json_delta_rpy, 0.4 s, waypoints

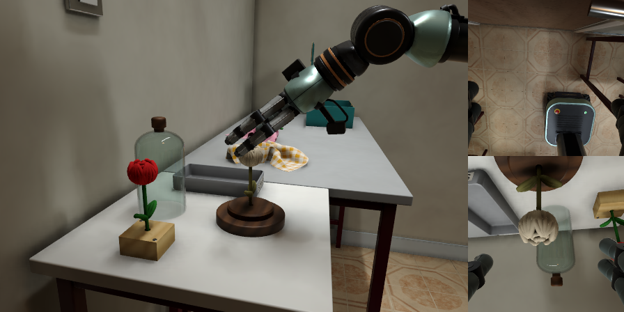R 490 -293 960, 74 -12 -66, 14 99 -2, 106, tips 0 -63 145, 12 60 147, -12 61 147. L 656 237 1044, 0 0 -100, 0 -100 0, 126, tips 0 75 145, 12 -74 147, -12 -74 147. Camera 394 243 1073, 22 -94 -27, -97 -23 2

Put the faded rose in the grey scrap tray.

{"right": {"position": {"x": -54.1, "y": 10.6, "z": -0.6}, "rotation": {"roll": 0.4, "pitch": -7.0, "yaw": -11.9}, "grip": 0.85, "thumb": {"thumb_x": 0.0, "thumb_y": 0.2, "thumb_z": -0.1}, "index": {"index_x": 0.0, "index_y": -0.6, "index_z": -0.1}, "middle": {"middle_x": 0.0, "middle_y": -0.6, "middle_z": -0.1}}, "left": {"position": {"x": -0.1, "y": 0.7, "z": -0.1}, "rotation": {"roll": 0.0, "pitch": -0.1, "yaw": 0.0}}}
